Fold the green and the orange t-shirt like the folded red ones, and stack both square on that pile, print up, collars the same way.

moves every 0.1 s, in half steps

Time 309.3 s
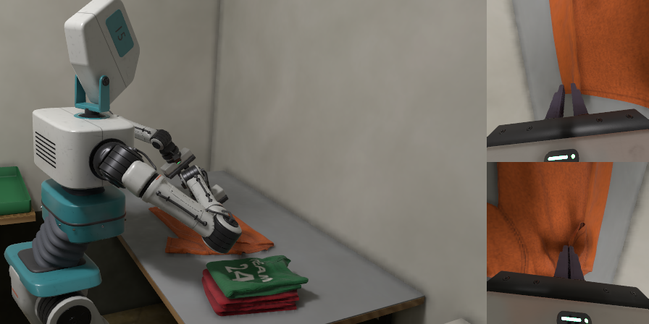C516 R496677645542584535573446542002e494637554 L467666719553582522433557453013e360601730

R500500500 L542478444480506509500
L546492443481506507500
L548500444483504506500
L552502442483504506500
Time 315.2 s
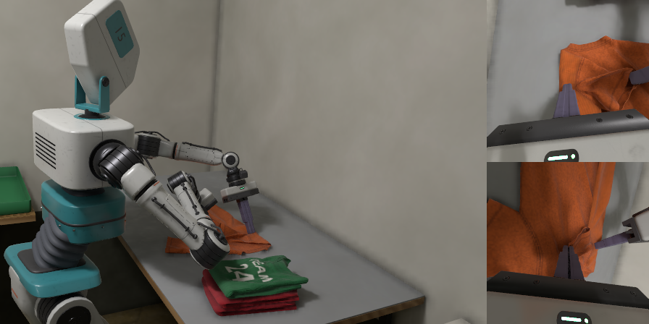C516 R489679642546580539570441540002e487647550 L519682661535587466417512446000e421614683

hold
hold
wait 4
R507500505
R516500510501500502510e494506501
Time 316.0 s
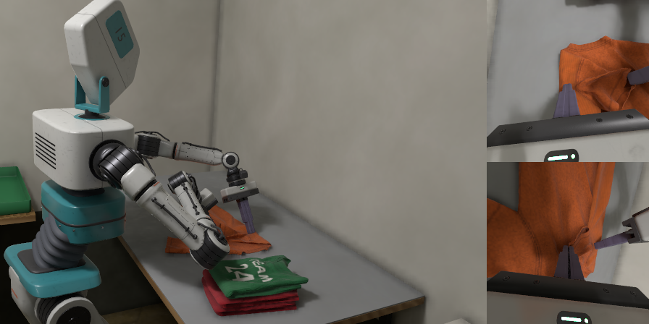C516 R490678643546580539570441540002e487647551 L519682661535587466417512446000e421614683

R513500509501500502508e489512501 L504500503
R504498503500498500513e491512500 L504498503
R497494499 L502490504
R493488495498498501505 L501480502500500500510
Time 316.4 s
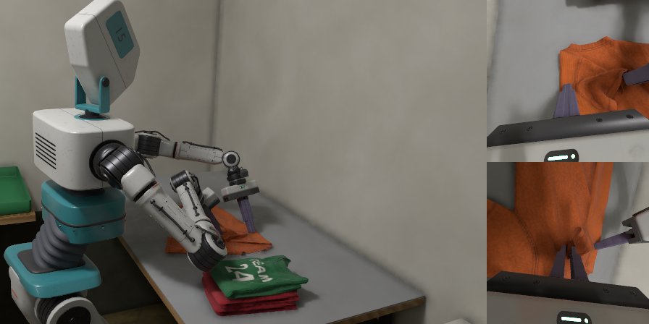C516 R490678643545581539570441540010e486649551 L520680662535587466417512446000e421614683

R490484494496496502500 L499476503500500500507
R489484492495496503508 L496478506500500500508
R492484493496496502500 L495480509
R492482493496496502500 L493480508500500500509
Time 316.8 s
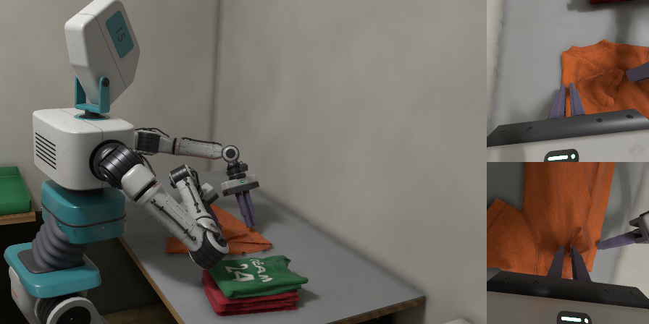C516 R489675642542582538570443544018e487648552 L519676663535587466417512446010e421612686

R491480491496498502500 L493480508
R492480493496498502500 L491482509
R493482495496498502503 L491484509
R493484495496498502500 L491486509
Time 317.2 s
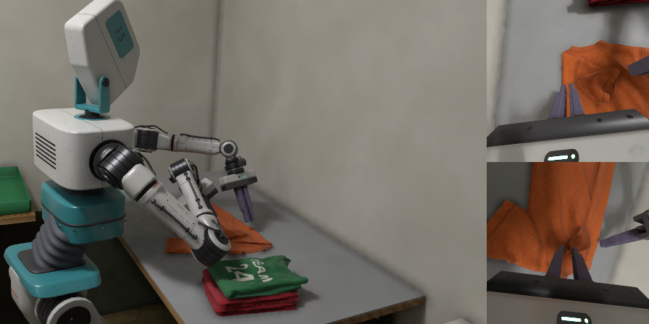C516 R487670640540584537570446547021e488647554 L517671665535587466417512445008e419610690

R496490495498498501500 L494492505
L497498504500500500505
hold
hold
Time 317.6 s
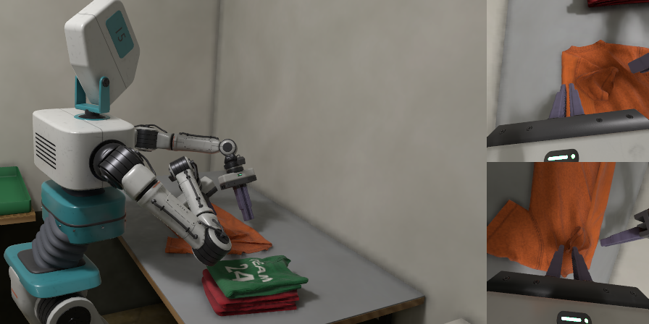C516 R486669640540584537569446548021e488646555 L516671665535587466417512445011e418610691

hold
L502500499500500500497
hold
hold
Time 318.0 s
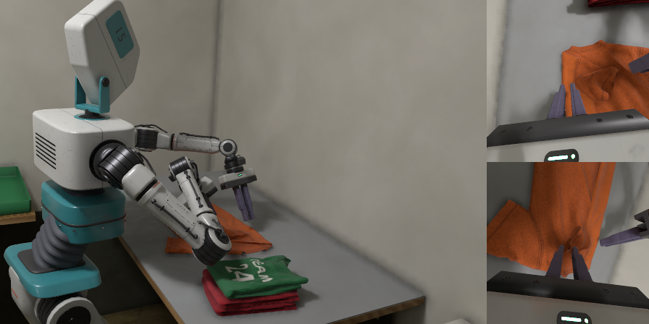C516 R486669640540584536570446548021e488646555 L517671665535587466417512445011e418610691

hold
R499496498496492500500 L494494505
R498490496490482498500 L488490512503500501500
R498488496489478496500 L486488518
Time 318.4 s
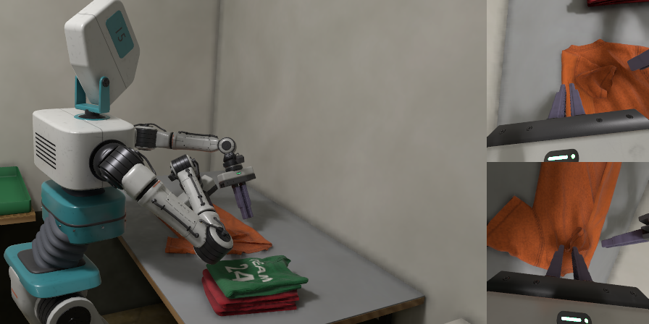C516 R486668639538585536564448556021e489645555 L515669667535588467417512446010e417609693

R496488495490476498500 L486490518504500503503
R495490494488476499500 L484490517
R495490494488474497503e515476499 L482490518504500503504
R495490494488474497500 L483490519504500503500
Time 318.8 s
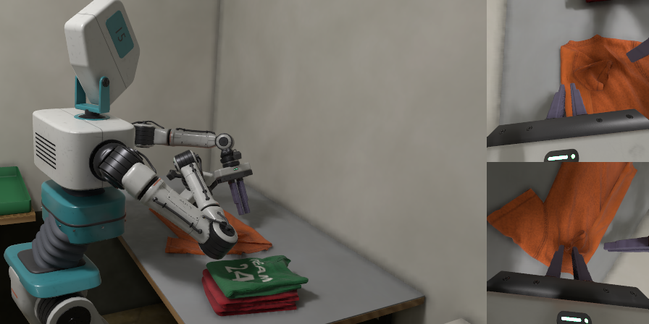C516 R485665638533588535551452571021e492641554 L511667671533589469417512446014e414608697

R495490494488474497500 L480488518504500503500
R495490494486472498500e519470498 L477488517504500503500
R492490493486472498504e525456497 L478490519504500503500
R492490493488472497500e524452495 L476492518504500503500e483486524
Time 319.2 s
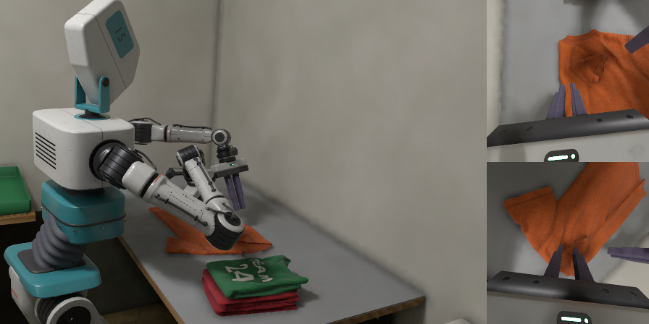C516 R483663636528591532534459585025e496634554 L507665675532591472417512446014e411606702

R491490491486470498500e522454496 L474492519504498503504
R491492491486470498500e519454498 L472490520504498503500
R491494491486470498503e515458499 L472492520504500503505
R489494492485468496500e512470506 L471492518504502503500
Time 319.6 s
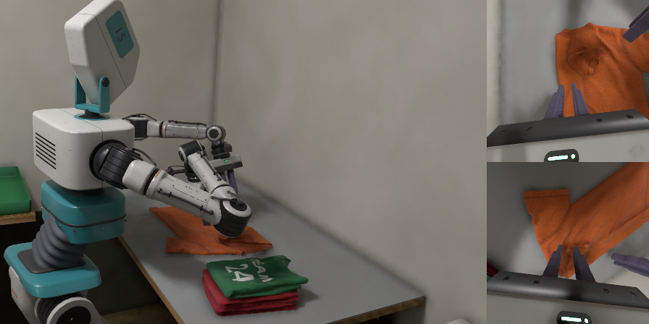C516 R481661634523593528512469594028e500624553 L501663679530592475417513446019e407604707

R489494492485468496500e509478509 L469494519504500503500
R489494492484468499500e509474509 L468494522504500503500
R489496490484468499500e510468506 L468496522505500502503
R489498490485468496500e507474510 L466496521506500504500
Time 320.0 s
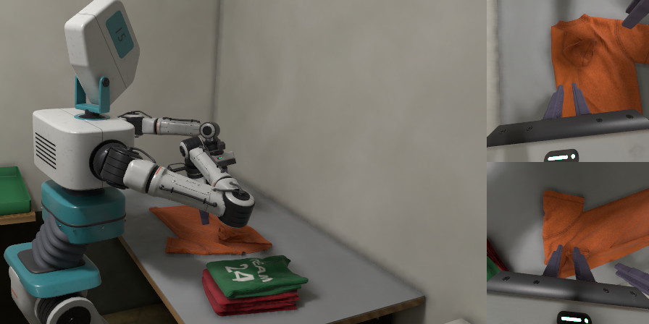C516 R479660632519596522487480597028e502618555 L494662684529593478417513446022e401603712

R490498489485468496503e507474510 L465498519504500505500
R489498492488466497500e505478506 L466500521504500505500
R488500493490466498500 L464502522505500506503
R485502492491466500500 L461502521503500507500
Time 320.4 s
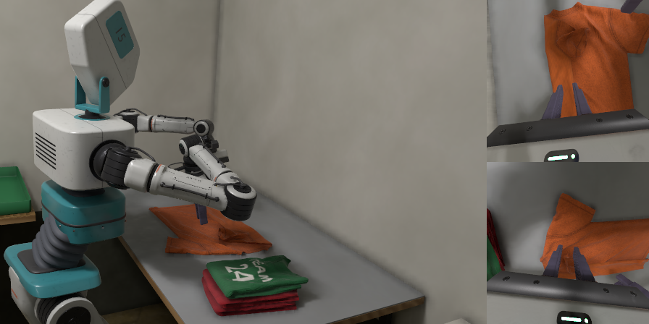C516 R476660630516597518463489592031e503614556 L486662688525595482416512446025e396601716

R485502492492464502504 L458502520503500507500
R485502492494464501500 L456502519505500506500
R486502493494464501500 L456502519506500508503
R483502493492464502500 L453502518504500509500
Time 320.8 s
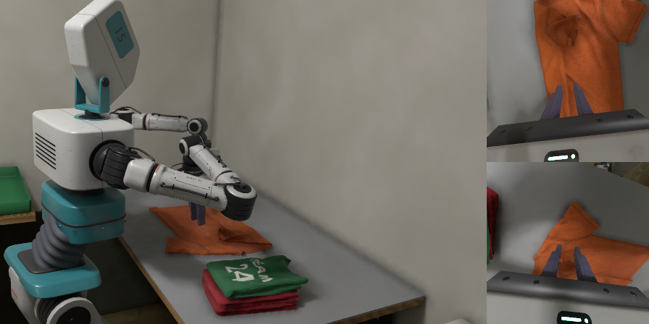C516 R473661629510598516439494579032e504614555 L476662692520597485416510447028e390601720

R483504493494466501500 L452504516503500507500
R482504491494466501503 L450504517505500506500
R481504489494466501500 L450506515506500508503
R481504489493466499500 L450506515504500509500e473488513
